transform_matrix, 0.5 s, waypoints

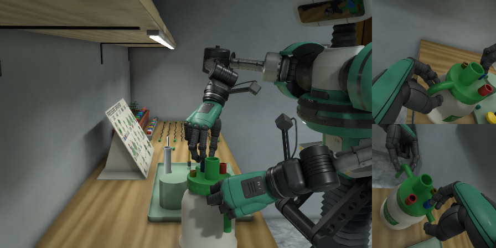R 427 62 225, 0 0 -100, 70 71 0, 35, tips 15 22 124, 24 71 125, 6 72 125, -10 40 66, -22 39 59. L 417 211 180, 1 -81 -59, -100 -7 7, 21, tips 15 -29 124, 24 -65 125, 6 -65 125, -10 -41 66, -22 -39 60. Base. Camera 622 859 474, -17 -96 -20, -98 17 1
right matrix: -0.712 0.702 -0.002 0.427 0.702 0.712 0.004 0.062 0.004 0.001 -1.000 0.225; gripper: 0.035; thumb: 0.015 0.022 0.124; index: 0.024 0.071 0.125; middle: 0.006 0.072 0.125; ring: -0.010 0.040 0.066; little: -0.022 0.039 0.059
left matrix: 0.095 -0.995 0.013 0.417 -0.588 -0.067 -0.806 0.211 0.803 0.069 -0.592 0.180; gripper: 0.021; thumb: 0.015 -0.029 0.124; index: 0.024 -0.065 0.125; middle: 0.006 -0.065 0.125; ring: -0.010 -0.041 0.066; little: -0.022 -0.039 0.060
base: 0.000 0.000 0.000

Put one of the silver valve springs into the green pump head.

right matrix: -0.712 0.703 -0.006 0.427 0.703 0.712 -0.005 0.062 0.001 -0.008 -1.000 0.237; index: 0.024 0.072 0.126; ring: -0.010 0.040 0.065; little: -0.021 0.039 0.059
left matrix: 0.096 -0.995 0.012 0.418 -0.588 -0.066 -0.806 0.211 0.803 0.070 -0.592 0.180; gripper: 0.020
